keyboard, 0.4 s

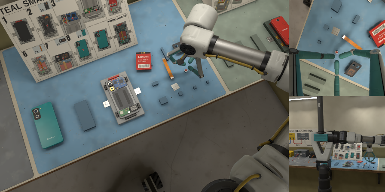R 153 965 481, -1 100 0, -40 0 91, 14, tips 0 -13 167, 11 7 167, -12 6 168. Base. Camera 993, -1 93 36, 100 1 0

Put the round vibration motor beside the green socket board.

> a1 f9 s1
